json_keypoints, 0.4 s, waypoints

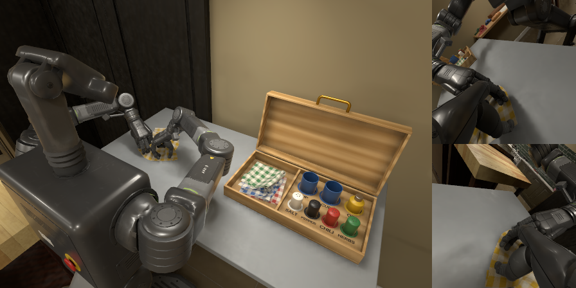R 433 202 16, 0 0 -100, -50 87 0, 32, tips 15 24 124, 23 71 126, 6 70 125, -10 40 66, -21 39 60. L 419 322 15, 0 0 -100, 28 96 0, 39, tips 15 -20 125, 23 -74 125, 6 -74 125, -10 -40 66, -21 -39 60. Base. Camera -138 -441 724, 66 43 -62, 53 -85 -1
{"right": {"points": [433.2, 201.9, 135.5, 446.0, 179.5, 15.5, 420.3, 224.6, 15.6], "thumb": [15.1, 23.6, 124.3], "index": [23.3, 70.8, 125.5], "middle": [6.3, 70.3, 125.0], "ring": [-9.8, 40.0, 66.2], "little": [-21.4, 38.9, 60.0]}, "left": {"points": [418.9, 321.5, 135.2, 426.8, 350.2, 15.3, 410.4, 293.5, 15.1], "thumb": [15.0, -19.7, 124.6], "index": [23.4, -73.6, 125.0], "middle": [6.2, -73.9, 125.3], "ring": [-9.8, -40.1, 65.7], "little": [-21.5, -38.9, 59.7]}, "base": [0.0, 0.0, 0.000]}

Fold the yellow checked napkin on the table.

{"right": {"points": [433.1, 201.7, 133.4, 444.8, 181.3, 13.4, 421.4, 222.4, 13.5], "thumb": [15.0, 26.4, 124.2], "index": [23.7, 66.6, 125.5], "middle": [6.3, 67.3, 125.0], "ring": [-9.9, 40.1, 66.3], "little": [-21.2, 38.8, 60.0]}, "left": {"points": [418.8, 320.7, 133.3, 426.0, 346.4, 13.4, 411.3, 295.8, 13.2], "thumb": [15.2, -24.3, 124.1], "index": [23.4, -70.5, 125.4], "middle": [6.2, -69.6, 125.2], "ring": [-9.8, -40.9, 65.3], "little": [-21.3, -38.9, 59.8]}}
